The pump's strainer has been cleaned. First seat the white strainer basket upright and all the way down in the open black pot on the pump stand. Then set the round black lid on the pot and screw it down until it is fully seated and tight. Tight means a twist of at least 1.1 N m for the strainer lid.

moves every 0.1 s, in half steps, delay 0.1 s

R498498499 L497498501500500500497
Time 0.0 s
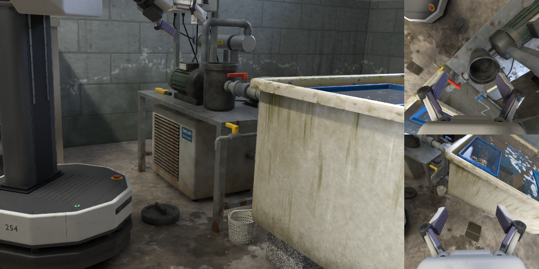C514 R492498518568551553572464441096e408407498 L494495732500600500525500597096e432419777

L496500502503502499500
L495500504509504496497
L494504506519508495500
L496506507530514492497
L497510505540522491500
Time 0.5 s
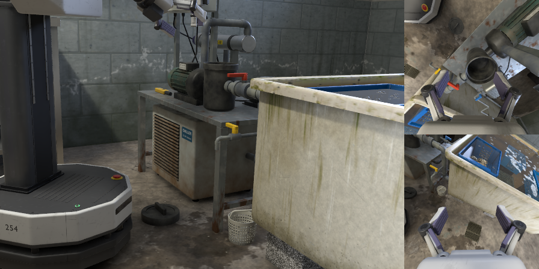C514 R492498518568551553572464441096e408407498 L494496734503599512530488595087e435412773

L496512500545530491497
L494516494546536492500
L495520488545540494497
L497526482543542498500
L500530477541546501497
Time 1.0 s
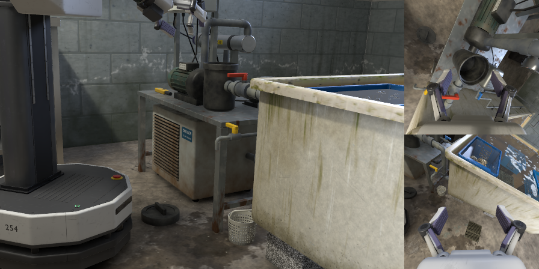C514 R492498518568551553572464441096e408407498 L493501732517588545553454571081e453393749

L499538469537548503500
L501544463532550505500
L501552454528552507497
L503556448525554508494
L503562439522556510500
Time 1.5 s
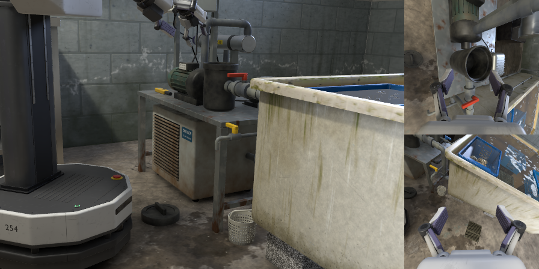C514 R492498518568551553572464441096e408407498 L494512722535574557577443528071e475396712

L503566432519558511500
L503570428518558513500
L502574425516558512494
L504576421516556512500
R498498503 L506578415515556511500
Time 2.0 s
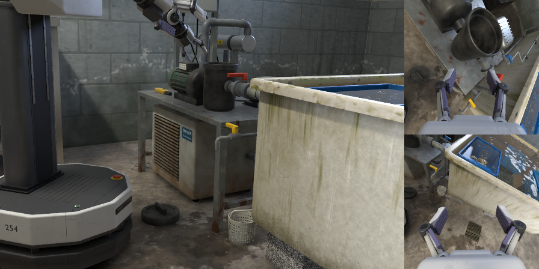C514 R492498518568551553572464441096e408407498 L495530704553570547584451479066e485416676

L509578413516554509497
L509578413514554508494
L512578412515552506500
L519576412515550506500
L523568418513544505500
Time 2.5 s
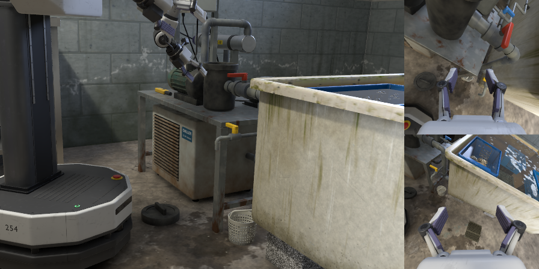C514 R492498518568551553572464441096e408407498 L497550682565569531569462438060e482437653

L522558427511538504500
L521544445509530501500
L518530462506520501500
L512516479503512499500
hold
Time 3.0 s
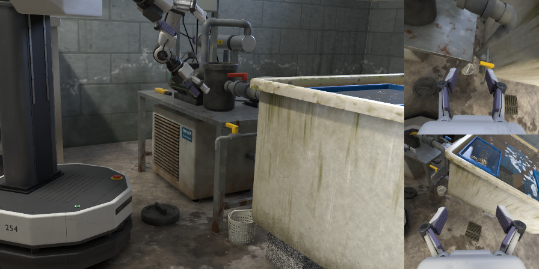C514 R492498518568551553572464441096e408407498 L501560669569569521555469422060e480446647

hold
hold
hold
hold
L500498504
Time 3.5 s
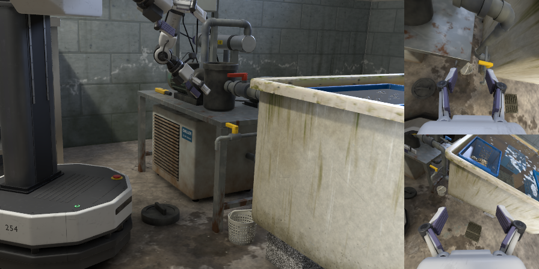C514 R492498518568551553572464441096e408407498 L501560669570569520554469421060e480447647

L500496504
hold
hold
hold
L499500502
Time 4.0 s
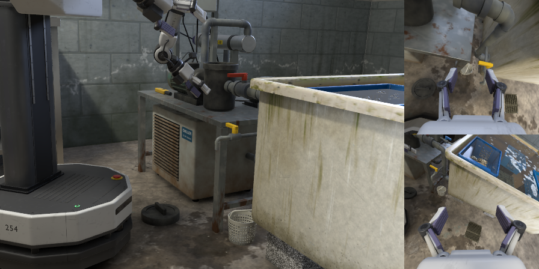C514 R492498518568551553572464441096e408407498 L501560669570569520554469422060e480447647

R499502502 L499504502
R499508502e506514501 L499510502e500512500
R499518502e503524502 L499518502e500518500
R496524502e503532502 L499526502e500528500
R496532502e506536501 L499534502e500534500
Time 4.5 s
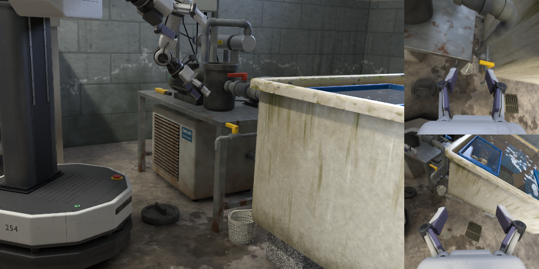C514 R492501518568551553572464441096e408411498 L501563669570569520554469422060e480450647

R498540503e508544502 L499542502e502542501
R499548502e510552503 L499550502e500550500
R499554502e512556503 L499554502e501556503
R499552502e511554502 L499554502e501554503
R499548502e508552502 L499550502e502550501
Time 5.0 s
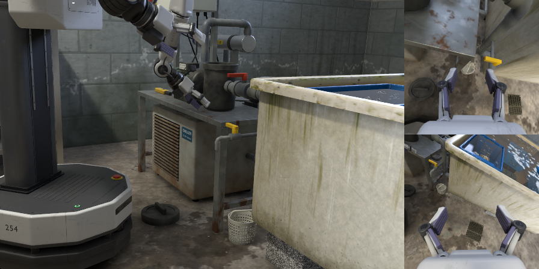C514 R492512518568551553572464441096e409420498 L501574669570569520554469422060e480460647

R499546502e506552501 L499548502e500550500
R499546502e505550503 L499546502e500548500
R499548502e508552502 L499550502e500550500
R499548502e508552502 L499550502e500550500
R498544503e503550502 L497546501e500548500
